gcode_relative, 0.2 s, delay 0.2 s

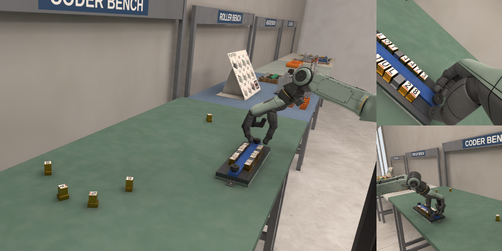R 164 -438 912, -1 -1 -100, 61 -79 0, 32, tips 19 31 149, 31 81 149, 8 82 150, -13 48 79. Base. Camera 1103 350 1323, -59 -75 -31, -80 59 9

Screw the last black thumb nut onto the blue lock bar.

G91 G1 X-0.4 Y-0.5 Z0.5 A0.1 B0.1 C17.0 S32.2
